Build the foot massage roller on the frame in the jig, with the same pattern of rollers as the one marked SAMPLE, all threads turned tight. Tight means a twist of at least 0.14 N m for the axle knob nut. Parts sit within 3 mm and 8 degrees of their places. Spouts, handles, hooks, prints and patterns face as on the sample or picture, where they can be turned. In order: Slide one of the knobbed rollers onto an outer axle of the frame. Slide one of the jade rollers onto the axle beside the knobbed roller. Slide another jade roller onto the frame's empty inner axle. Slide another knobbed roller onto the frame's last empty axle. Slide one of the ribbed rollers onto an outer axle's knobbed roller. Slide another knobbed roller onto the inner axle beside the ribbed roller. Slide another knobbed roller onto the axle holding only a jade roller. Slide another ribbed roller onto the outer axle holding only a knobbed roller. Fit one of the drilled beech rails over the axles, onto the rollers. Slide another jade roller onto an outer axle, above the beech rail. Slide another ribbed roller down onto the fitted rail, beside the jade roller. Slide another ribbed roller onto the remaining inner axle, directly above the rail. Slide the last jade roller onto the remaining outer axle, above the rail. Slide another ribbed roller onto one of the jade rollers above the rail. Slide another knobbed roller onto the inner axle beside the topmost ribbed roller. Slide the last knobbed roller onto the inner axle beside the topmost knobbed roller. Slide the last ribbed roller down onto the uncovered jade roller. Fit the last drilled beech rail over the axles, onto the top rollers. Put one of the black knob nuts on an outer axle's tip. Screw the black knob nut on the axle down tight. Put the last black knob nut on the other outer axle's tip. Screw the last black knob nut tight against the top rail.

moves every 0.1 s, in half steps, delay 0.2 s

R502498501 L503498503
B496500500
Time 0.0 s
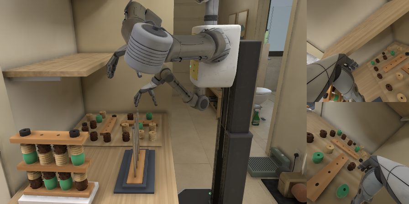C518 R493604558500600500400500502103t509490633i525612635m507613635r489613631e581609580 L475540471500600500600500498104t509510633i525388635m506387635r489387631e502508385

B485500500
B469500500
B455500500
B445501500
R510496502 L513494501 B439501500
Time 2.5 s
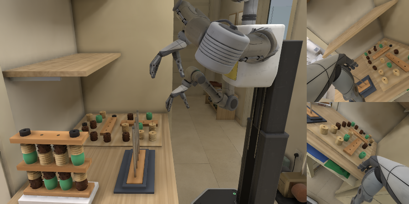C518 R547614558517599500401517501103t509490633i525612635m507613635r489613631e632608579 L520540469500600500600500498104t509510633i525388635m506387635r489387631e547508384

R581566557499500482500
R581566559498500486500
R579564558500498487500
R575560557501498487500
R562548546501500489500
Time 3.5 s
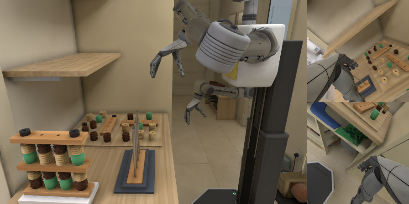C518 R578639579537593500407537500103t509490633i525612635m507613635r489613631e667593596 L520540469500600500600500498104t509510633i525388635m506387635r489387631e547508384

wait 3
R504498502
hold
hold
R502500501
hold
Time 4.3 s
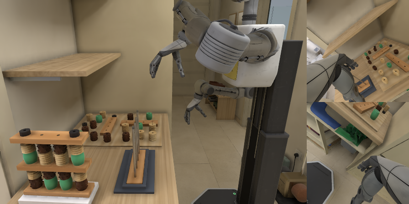C518 R578639579537593500407537500103t509490633i525612635m507613635r489613631e667593596 L520540469500600500600500498104t509510633i525388635m506387635r489387631e547508384

B500497500
B502489500
B504477500
R501502507498500499500 B506465500
B507454500
B509445500
B510438500
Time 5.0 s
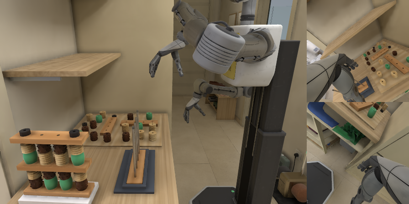C518 R577639589538593500407538500103t509490633i525612635m507613635r489613631e665593610 L518540479500600501600500498104t509510633i525388635m506387635r489387631e545508398

R503498499 B511434501
B511432501
B511433500
B510435500
B510440500
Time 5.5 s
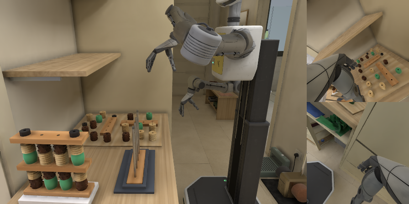C518 R572639622538593500407538500103t509490633i525612635m507613635r489613631e660593643 L514540513500600500600500498104t509510633i525388635m506387635r489387631e541508431

B508448500
B507458500
B505469500
B503481500
hold
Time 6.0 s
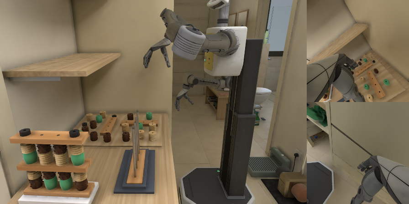C518 R568639650538593499407538500103t509490633i525612635m507613635r489613631e657593668 L510540541500600500600500498104t509510633i525388635m506387635r489387631e538508456

hold
hold
hold
hold
hold
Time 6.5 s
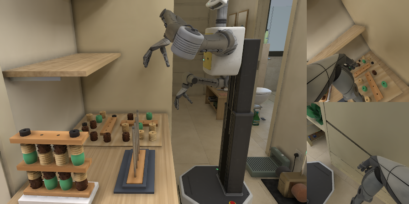C518 R568639652538593500407538500103t509490633i525612635m507613635r489613631e656593670 L510540542500600500600500498104t509510633i525388635m506387635r489387631e537508457

hold
hold
hold
hold
hold
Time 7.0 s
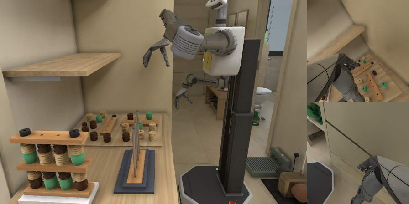C518 R568639652538593500407538500103t509490633i525612635m507613635r489613631e656593670 L510540543500600500600500498104t509510633i525388635m506387635r489387631e537508458

L503500503
L506502505506498496500
L513508510517492492500
L519514515526488488500e518514484
L525518522535482481500e525516479
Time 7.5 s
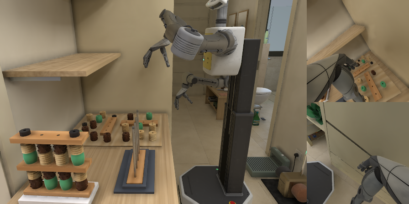C518 R568639652538593500407538500103t509490633i525612635m507613635r489613631e656593670 L511541544503600505600497500104t509510633i525388635m506387635r489387631e538509457

L530518529545476474500e533518476
L537514535554468468500e541526473
L540510538562460460500e549528470
L540500538568452452500e557528467
L535488538574444444500e565530464
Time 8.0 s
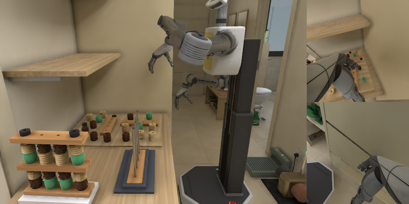C518 R568639652538593500407538500103t509490633i525612635m507613635r489613631e656592670 L519545553519586548593469517104t509510633i525388635m506387635r489387631e547514451

L528474535580434436500e573526465
L516464527583426426500e581518462
L500454515585420416500e585512464
L478450499587414408500e584506470
L461452480587410401500e585502473
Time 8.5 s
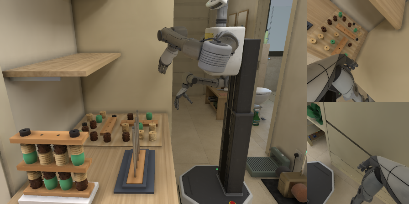C518 R568639652538593500407538500103t509490633i525612635m507613635r489613631e656593670 L523535563506522597542411517104t509510633i525388635m506387635r489387631e565519442

L444456459587408397500e583490477
L431468440588406395500
L422484420590406396500
L422504402591406399500
L427520387591406403500
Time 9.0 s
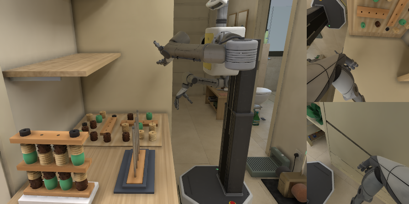C518 R568639652538593500407538500103t509490633i525612635m507613635r489613631e656593670 L505525549427483566468423445104t509510633i525388635m506387635r489387631e585515436

L433536377589406411500
L447550372587406421500e546460497
L460558372583406430500e536458499
L473562373578410441500e525454503
L488564378568414452500e517454506
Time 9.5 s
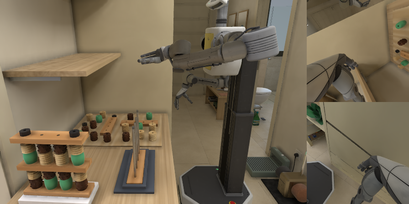C518 R568639652538593500407538500103t509490633i525612635m507613635r489613631e656593670 L488537515406532493509506401104t509510633i525388635m506387635r489387631e598506435

L499560387559420463500e513458506
L507556398551424471500e506464505
L512548411543432478500e503468503
L517540424534442485500e500470504
L519534436525452489500e501474503
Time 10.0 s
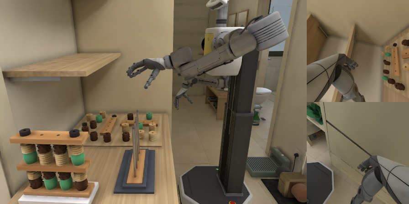C518 R568639652538593500407538500103t509490633i525612635m507613635r489613631e656593670 L488554486438571466573537443104t509510633i525388635m506387635r489387631e601497436

L517524453519464493500e497480505
L512514468511474496500e497486503
L508506484505486498500e497492503
L503500497e497494501
Le497496501
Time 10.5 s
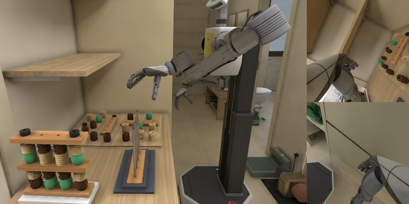C518 R568639652538593500407538500103t509490633i525612635m507613635r489613631e656593670 L492560474453580463588539473104t509510633i525388635m506387635r489387631e601493437

hold
hold
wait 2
L503496503500498500500
L505494504
hold
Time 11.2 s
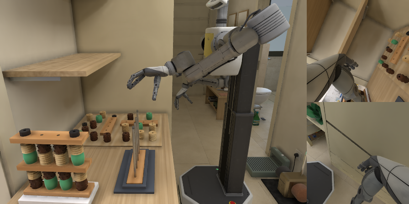C518 R568639652538593500407538500103t509490633i525612635m507613635r489613631e656593670 L492561474454580463588538473104t509510633i525388635m506387635r489387631e601492437

hold
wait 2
Li498500500m499509500r500503500
Li496500500m499532493r499527500
Li493500500m499556471r499558481
Li494500500m501549453r500560454
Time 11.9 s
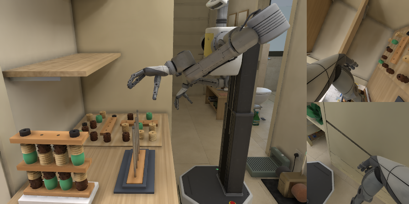C518 R568639652538593500407538500103t509490633i525612635m507613635r489613631e656593670 L492560474454580462589538474103t509510633i524388635m506394635r489390632e601492437

Lm503527457r501535445
Lm502508477r501511467
Lm500502492r501502489
Lm500501497r501500495
hold
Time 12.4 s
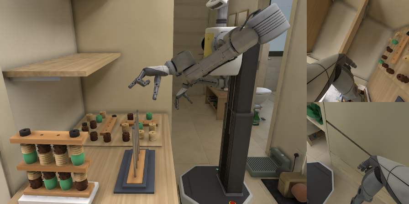C518 R568639652538593500407538500103t509490633i525612635m507613635r489613631e656593670 L492560474454580462589538474074t509510633i517388634m507453582r489457576e601492437

Lr500499497
hold
hold
L504504502510490502500t500497501i499505501e502522496
L504514500522478506500t501494501i499509501e507562490
L499528502533464509500t502491501i500511501e508622484
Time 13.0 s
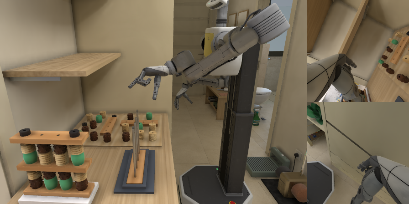C518 R568639652538593500407538500103t509490633i525612635m507613635r489613631e656593670 L492560474454581462589538474073t509510633i517388634m507453580r489456572e601494436

L493540506540456509500t502490500i500510500e500666491
L485550513542454508500t501491500i500510500
L480554515544452509500t502491500i500510500
L478554519543452511500t502491500i500510500
L479554517543452511500t502491500i500510500
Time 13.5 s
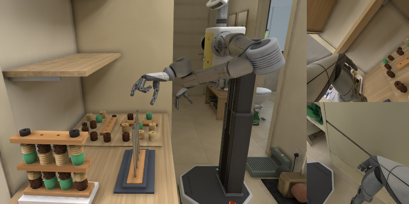C518 R568639652538593500407538500103t509490633i525612635m507613635r489613631e656593670 L491570475459588475587546519050t511496634i516406635m507453580r489456572e599531436

L480554515543452511500t502491500i500505500e467622549
L481556513542452508500t500501500i500501500e467608553
L479556512542452508500t500495499i501508499m500500499r500500499e471602559
L478556514543452511500t500502500i500502500m500499500r500500499e474598565
L480554515543452511500t500498500m500499500r500501500
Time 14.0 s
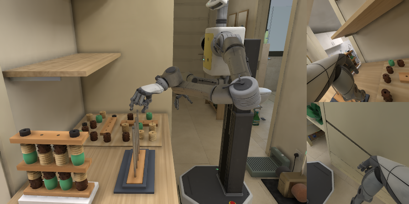C518 R568639652538593500407538500103t509490633i525612635m507613635r489613631e656593670 L484585480458591493564534569035t513486634i516416635m507453580r489456572e591562449

L480556515541452510500t500497500m500500501r500500501
L480562515540454509500t501491499i501508499m500500499r500500499
L478566514538458509500t500499500i500499500m500501500r500499500e483564571
L484558510526470505500t500501500i500499500e488542550
L489542506512484503500t500502500i499496500r500500501
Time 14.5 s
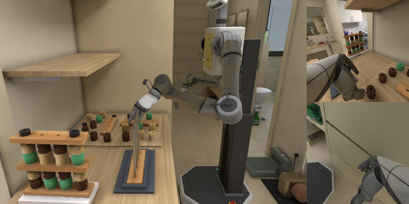C518 R568639652538593500407538500103t509490633i525612635m507613635r489613631e656593670 L478601484450586509526506596026t514479634i517422635m507453580r489457571e586583468

L495522502504494502500
L499506502i500499500
hold
hold
L494510504
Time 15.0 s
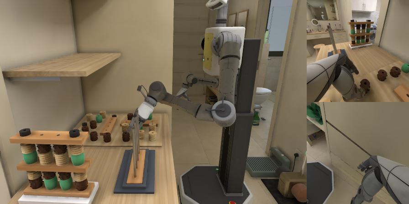C518 R568639652538593500407538500103t509490633i525612635m507613635r489613631e656593670 L475609485447584511515497599029t513481634i516418635m507453580r489456572e585587472

L486524507
L481530509
L481530509
L484528506
L487524505e491502505
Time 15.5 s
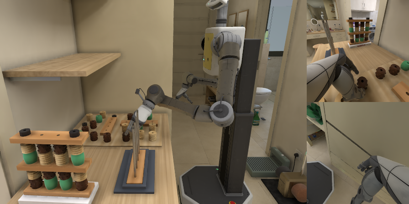C518 R567639652538593500407538500103t509490633i525612635m507613635r489613631e656593670 L471615486447584511516497599029t513481634i516418635m507453580r489456572e583588475

L492512503
hold
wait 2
Lt501497500i500503500
Lt501494500i500506500
Lt502491500i500509500
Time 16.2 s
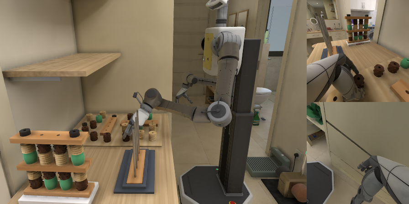C518 R568639652538593500407538500103t509490633i525612635m507613635r489613631e656593670 L469618486447584511515497599029t513481634i516418635m507453580r489456572e581589475

Lt502490500i500510500
Lt500499500i500503500
Lt500490498i501512497m500499498r500500497
Lt501480494i503521493m500500496
Lt502476493i503523493r500500497
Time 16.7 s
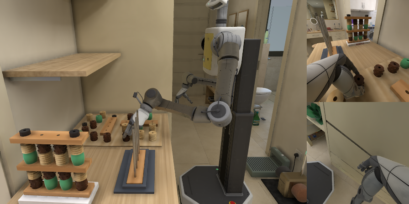C518 R568639652538593500407538500103t509490633i525612635m507613635r489613631e656593670 L469618486447584511515497599021t514476634i516424636m507454580r489456572e581589475

L502484501t502474493i503524493m500500497r500500497
L504460502t502474493m500500497r500500497
L504432500t502474493m500500497r500500497
L506410496t502475492m500500497r500499497e481478478
L515400483t502475493i504525492m500500497r500499497e488470468
